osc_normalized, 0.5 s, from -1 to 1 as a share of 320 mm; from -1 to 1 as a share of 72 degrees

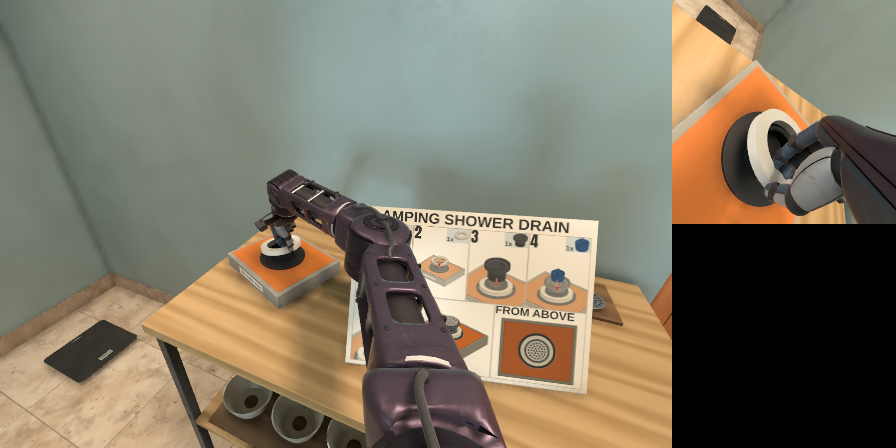R 505 -607 93, -22 -14 -97, 89 -43 -14, 10, tips 13 27 104, 21 49 106, 5 51 105, -8 36 47, -19 35 42. Base. Head -62 29. Camera 93 -84 524, 41 -77 -49, -88 -47 0

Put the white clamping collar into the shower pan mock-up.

[-0.001, -0.001, -0.040, 0.010, -0.001, 0.000, 1.00, 0.000, 0.000, 0.000, 0.000, 0.000, 0.000, 0.000, 0.000, 0.000, 0.000, 0.000, 0.000, 0.000, 0.000, 0.000, 0.000, 0.000, 0.000, 0.000, 0.000]
